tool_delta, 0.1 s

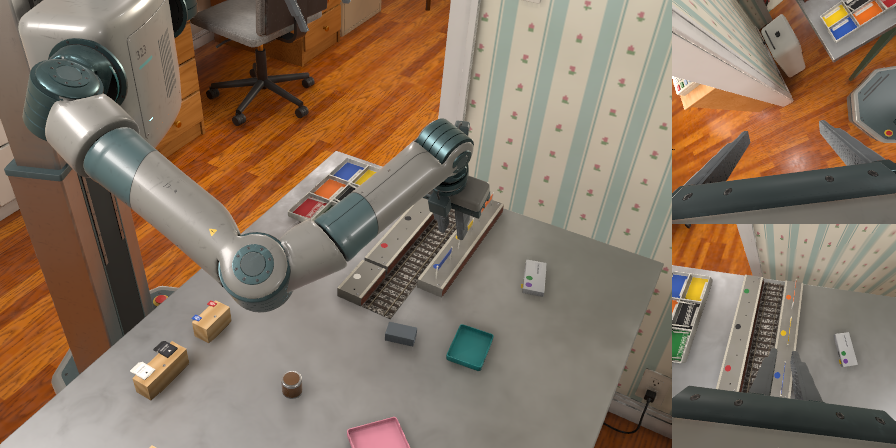R 216 808 985, 20 91 36, 85 3 -53, 26. L -28 664 1644, 38 92 -5, -73 27 -62, 128. Base. Camera 900, 0 63 78, 100 0 0

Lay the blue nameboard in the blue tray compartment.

R496505508498500499500 L500500500500500500500 B500500500
